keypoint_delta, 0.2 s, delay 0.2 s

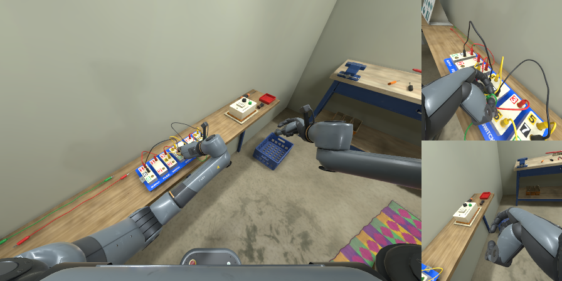R 277 407 428, -59 70 42, 68 15 71, 8, tips 17 29 107, 25 63 109, 6 44 75, -13 40 67. L -112 556 458, -14 71 70, 92 -17 35, 0, tips 17 -34 107, 25 -57 108, 6 -44 70, -13 -40 63. Base. Head 0 48. Camera 623, 0 74 67, 100 0 0

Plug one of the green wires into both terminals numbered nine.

R499500500498499497504500503t500500500i500501500m500500500r500500500 L501494495506497503494500499t500504501i500495501m500500504r500499504
